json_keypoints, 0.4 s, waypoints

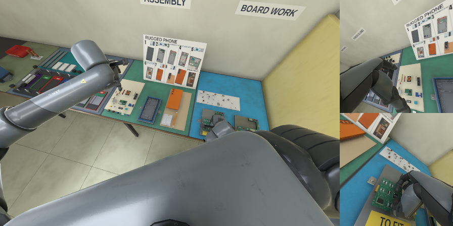R 275 -359 20, 0 0 -100, 71 -70 0, 7, tips 17 30 107, 25 62 109, 6 45 64, -13 42 57. L 581 78 268, 0 0 -100, -100 0 0, 96, tips 17 13 122, 29 -106 123, 6 -107 125, -18 -107 121. Base. Camera 111 -22 676, 45 -16 -88, -34 -94 0
{"right": {"points": [274.3, -358.6, 140.0, 265.1, -349.3, 20.0, 284.2, -368.1, 20.0], "thumb": [17.1, 29.7, 107.3], "index": [25.3, 61.6, 109.0], "middle": [5.6, 44.5, 64.4], "ring": [-13.5, 42.0, 57.2]}, "left": {"points": [581.5, 78.2, 388.1, 523.4, 78.1, 268.1, 639.4, 78.2, 268.1], "thumb": [16.9, 12.6, 122.0], "index": [29.1, -106.0, 123.5], "middle": [5.6, -106.9, 124.6], "ring": [-18.0, -107.0, 121.0]}, "base": [0.0, 0.0, 0.000]}

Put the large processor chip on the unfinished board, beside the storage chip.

{"right": {"points": [274.7, -359.1, 149.2, 265.2, -349.6, 29.2, 284.6, -368.7, 29.2], "thumb": [17.1, 30.3, 107.6], "index": [25.4, 61.3, 109.6], "middle": [5.6, 44.0, 69.9], "ring": [-13.4, 41.1, 62.2]}, "left": {"points": [581.7, 78.0, 388.0, 523.7, 77.9, 268.0, 639.7, 78.0, 268.0]}}
